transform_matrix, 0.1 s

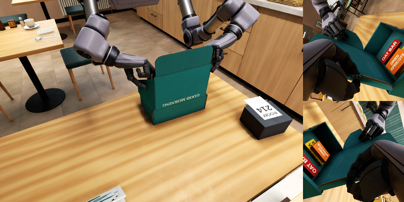R 568 -130 189, 40 25 -88, -10 97 23, 6, tips 16 40 120, 21 58 122, 5 66 124, -12 43 56, -28 40 51. L 569 130 189, 40 -25 -88, 11 97 -23, 6, tips 15 -40 120, 21 -57 122, 5 -65 123, -11 -40 63, -27 -38 57. Base. Camera 1068 -271 567, -72 23 -66, 34 94 -4
right matrix: -0.911 -0.102 0.399 0.568 0.000 0.969 0.248 -0.130 -0.412 0.226 -0.883 0.189; gripper: 0.006; thumb: 0.016 0.040 0.120; index: 0.021 0.058 0.122; middle: 0.005 0.066 0.124; ring: -0.012 0.043 0.056; little: -0.028 0.040 0.051
left matrix: -0.912 0.106 0.397 0.569 0.005 0.968 -0.249 0.130 -0.411 -0.225 -0.884 0.189; gripper: 0.006; thumb: 0.015 -0.040 0.120; index: 0.021 -0.057 0.122; middle: 0.005 -0.065 0.123; ring: -0.011 -0.040 0.063; little: -0.027 -0.038 0.057
base: 0.000 0.000 0.000

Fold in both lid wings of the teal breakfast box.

right matrix: -0.910 -0.119 0.396 0.566 -0.021 0.970 0.244 -0.128 -0.413 0.214 -0.885 0.188; gripper: 0.000; thumb: 0.018 0.053 0.115; index: 0.021 0.053 0.121; middle: 0.005 0.052 0.119; little: -0.027 0.040 0.051
left matrix: -0.910 0.124 0.395 0.567 0.028 0.971 -0.239 0.127 -0.413 -0.206 -0.887 0.188; gripper: 0.000; thumb: 0.017 -0.051 0.117; index: 0.021 -0.053 0.122; middle: 0.005 -0.052 0.119; ring: -0.011 -0.040 0.061; little: -0.027 -0.038 0.055
